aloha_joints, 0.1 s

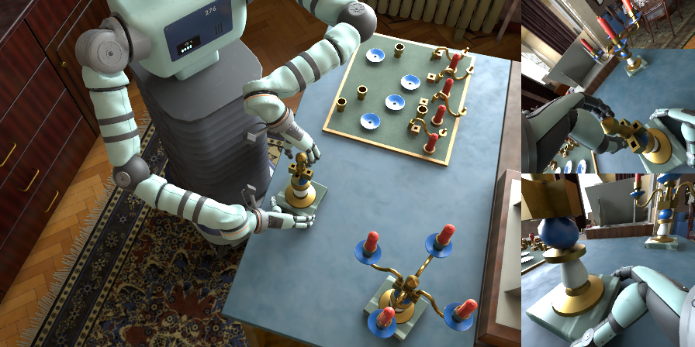R joints 39 26 -40 71 104 -50 13, 504 -15 14, -35 68 -64, 89 45 -1, 81, tips 20 -24 96, 19 98 99, 6 97 102. L joints 94 31 -78 103 106 -131 168, 481 22 214, 0 0 -100, -85 -53 0, 34, tips 13 -16 105, 20 -62 105, 6 -62 105. Torso joints 256. Base. Camera 986 -367 1258, -44 24 -87, 57 82 -6
[1.642, 0.540, -1.369, 1.798, 1.855, -2.284, 2.933, 0.42, 0.013, -0.016, 0.105, 0.020, -0.062, 0.105, 0.006, -0.062, 0.105, 0.681, 0.449, -0.691, 1.237, 1.818, -0.873, 0.229, 1.00, 0.020, -0.024, 0.096, 0.019, 0.098, 0.099, 0.006, 0.097, 0.102, 0.256, 0.000, 0.000, 0.000]

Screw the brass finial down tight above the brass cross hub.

[1.806, 0.523, -1.546, 1.737, 1.949, -2.134, 3.012, 0.42, 0.013, -0.015, 0.105, 0.021, -0.063, 0.105, 0.006, -0.062, 0.106, 0.673, 0.440, -0.686, 1.228, 1.820, -0.867, 0.201, 1.00, 0.009, -0.015, 0.100, 0.018, 0.073, 0.105, 0.006, 0.081, 0.105, 0.256, 0.000, 0.000, 0.000]
